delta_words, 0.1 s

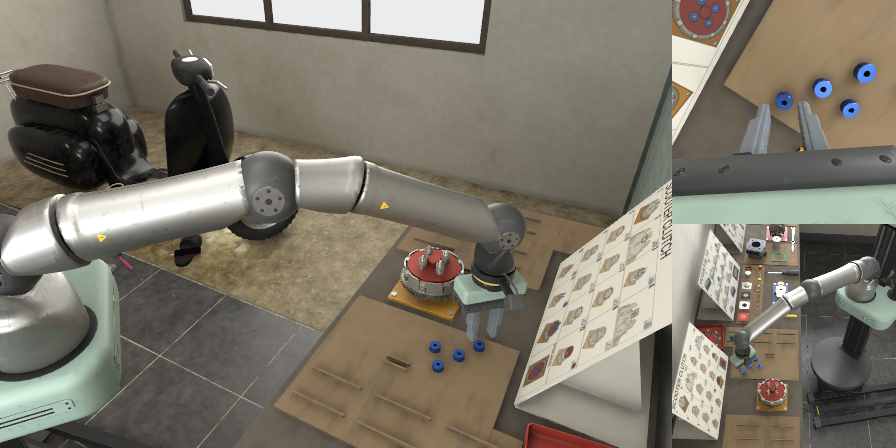R 240 675 651, 0 100 0, -98 0 -21, 28. Base. Camera 1506, -2 56 83, 100 3 0

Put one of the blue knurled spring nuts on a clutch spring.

R down 19 B500500500
